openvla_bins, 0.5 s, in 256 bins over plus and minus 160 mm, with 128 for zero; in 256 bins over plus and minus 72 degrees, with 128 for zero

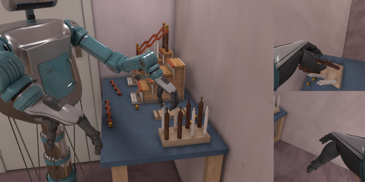R -146 128 545, 10 90 42, 99 -3 -16, 96, tips 15 -12 123, 21 106 124, 4 106 125. L 134 68 1059, 4 91 42, -83 -20 52, 31, tips 15 -24 125, 24 -70 126, 6 -70 125. Base. Camera 1597, -4 -91 -42

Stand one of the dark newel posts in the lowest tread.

128 128 128 128 128 128 255 128 128 128 128 128 128 128 128 128 130 158 142 128 128 128 64 128 124 128 128 132 128 128 131 128 128 128 128
